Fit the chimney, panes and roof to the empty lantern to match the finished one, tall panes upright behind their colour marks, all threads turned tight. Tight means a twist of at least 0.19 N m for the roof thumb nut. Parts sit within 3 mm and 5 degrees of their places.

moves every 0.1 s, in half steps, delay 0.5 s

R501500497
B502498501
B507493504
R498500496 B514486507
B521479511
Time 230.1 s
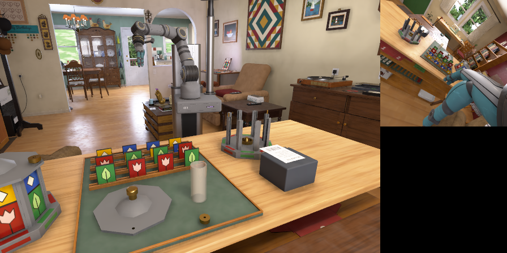C518 R439516564500600500512500401081t513490603i518589604m503590605e486476646

B528472515
B535466519
B540461521
B545457524
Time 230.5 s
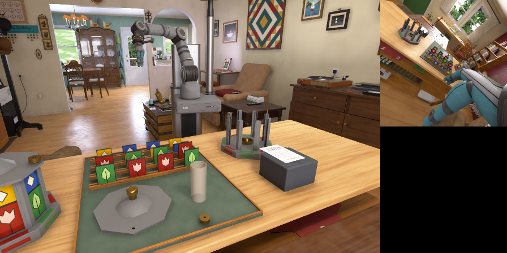C518 R439516562500600500512500401081t513490603i518589604m503590605e485476645

B549453526
B552451527
B553449528
B553449528
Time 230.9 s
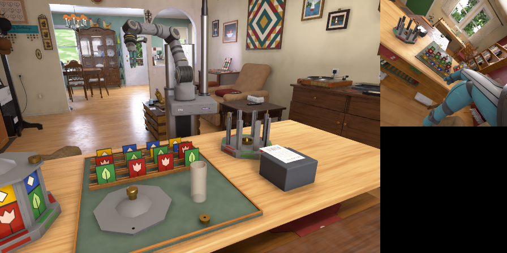C518 R431516546500600500517500401081t513490603i518589604m503590605e476476632

B552449528
B551451527
B549453526
B545457524
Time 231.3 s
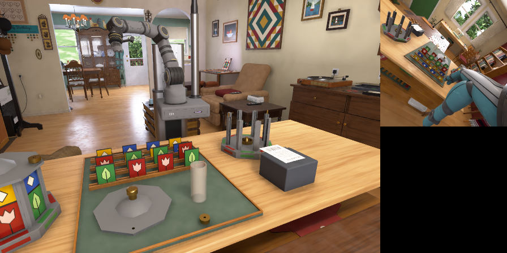C518 R422516518500600500524500403081t513490603i518589604m503590605e460476609

B540462521
B534467518
B528472515
B521479512
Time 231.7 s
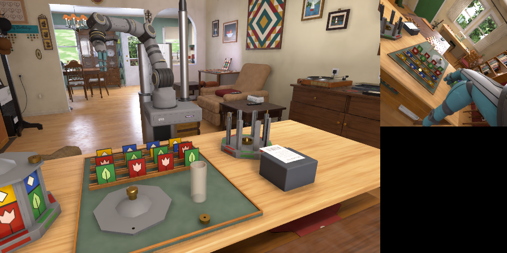C518 R414516489500600500531500405081t513490603i518589604m503590605e445476582

B514486508
hold
hold
hold
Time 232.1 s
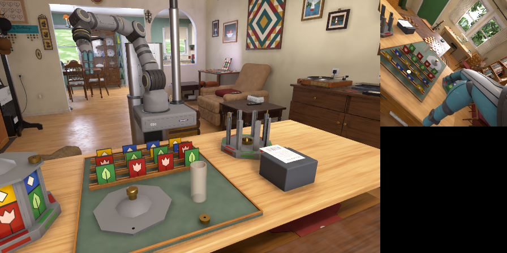C518 R409516466500600500537500407081t513490603i518589604m503590605e435476560

hold
hold
hold
R501492497e500492500
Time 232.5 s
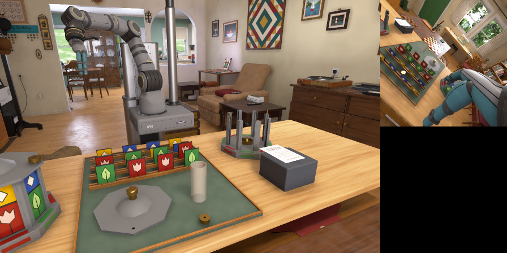C518 R408516459500600500539500408081t513490603i518589604m503590605e431476551

R501476497e500476500
R501458497e500458500
R501442497e500446500
R499436498e500440500
R499438498e500440500
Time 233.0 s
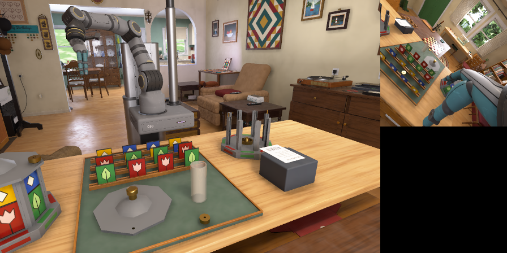C518 R408516459500600500538500408081t513490603i518589604m503590605e431476552

R502452499e500446500
R502472499
hold
hold
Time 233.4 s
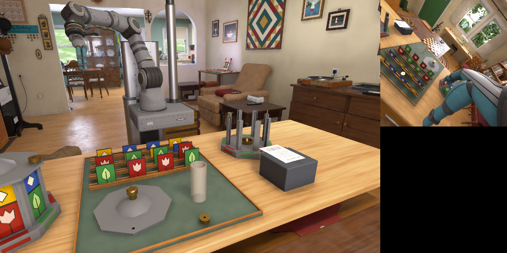C518 R408511459500600500538500408081t513490603i518589604m503590605e431471551

hold
R504500491t500501500i500499500m500499500
R509504482t500506501i500494501m500493500
R518512464t500511501i500493501m500488500
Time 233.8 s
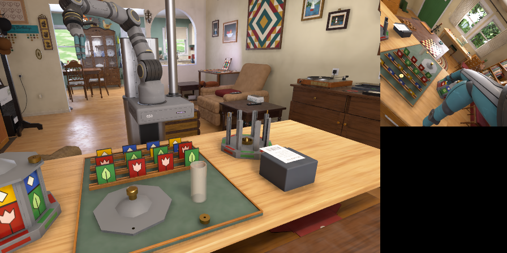C518 R408503459500600500539500408081t513490603i518589604m503590605e431463552

R527520448t500508501i500493501
R540528425t500506500i500495500m500495500
R552534408500502500500t500504500i500497500
R561542392t500515501i500491501m500496500
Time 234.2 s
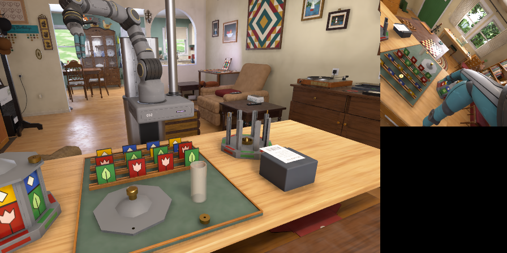C518 R409502459500600500538500408081t513490603i518588605m503589605e431462552

R569546381t500502500i500499500m500499500
R577550378t500497500
R583552377498502501500
R589554380m500501500
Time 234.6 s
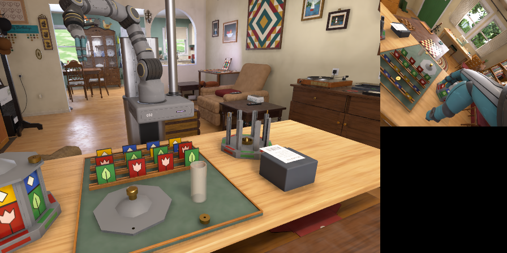C518 R413505451500600500539500408066t513500605i518579606m503578605e431461547

R593558383
R599560386498502501500
R604562391
R609564397
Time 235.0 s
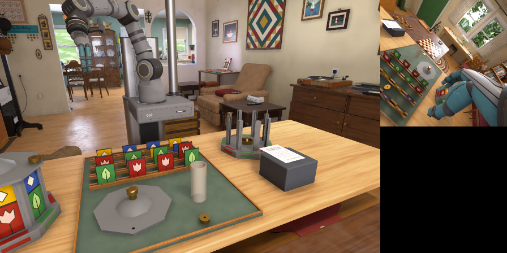C518 R423513434501600501538500407061t513504605i518577606m503577605e434458533

R613564401500502500500
R616564407
R622564413e525550400
R624564418498502501500e527558403
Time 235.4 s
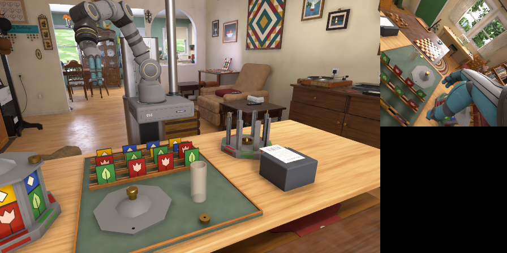C518 R437521417500600500537500407064t513501605i518578605m503577605e430461519

R628562425e528566405
R631562431e536574407
R633562434498502501500e544580410
R635562440e553586414
